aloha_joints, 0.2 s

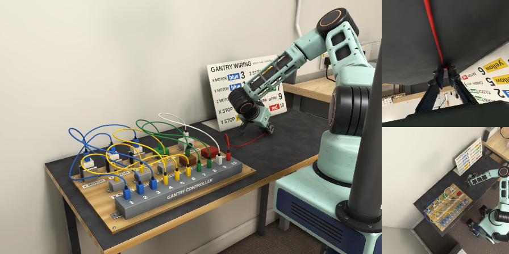R joints 52 64 54 117 -118 86 -37, 508 -266 22, 23 -76 -61, 96 29 0, 13. Torso joints 307. Base. Camera -309 676 514, 76 -53 -37, -58 -82 -1
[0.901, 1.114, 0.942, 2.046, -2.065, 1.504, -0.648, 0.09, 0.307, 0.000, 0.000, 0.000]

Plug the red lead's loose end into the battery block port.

[0.936, 1.070, 0.992, 2.056, -1.997, 1.469, -0.685, 0.00, 0.307, 0.000, 0.000, 0.000]
